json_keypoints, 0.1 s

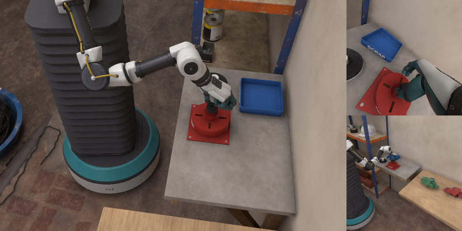R 493 -423 955, 0 0 -100, 98 -19 0, 46, tips 22 20 124, 23 81 125, 7 81 125, -10 40 66, -21 39 59. Base. Camera 296 -1243 1884, 3 64 -77, 100 -4 1
{"arm": {"points": [492.2, -423.6, 1074.6, 460.2, -417.2, 954.5, 524.9, -429.5, 954.7], "thumb": [21.5, 19.7, 123.5], "index": [23.5, 80.5, 125.1], "middle": [6.6, 80.8, 125.2], "ring": [-9.8, 40.2, 65.9], "little": [-21.1, 38.9, 59.4]}, "base": [0.0, 0.0, 0.000]}

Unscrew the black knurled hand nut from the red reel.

{"arm": {"points": [472.9, -436.2, 1075.1, 437.8, -428.9, 955.0, 508.9, -442.5, 955.2], "thumb": [16.5, 12.7, 124.5], "index": [23.3, 81.0, 125.7], "middle": [6.6, 80.7, 125.3], "ring": [-9.8, 40.2, 65.8], "little": [-20.8, 38.9, 59.4]}, "base": [-0.3, 0.1, -0.001]}
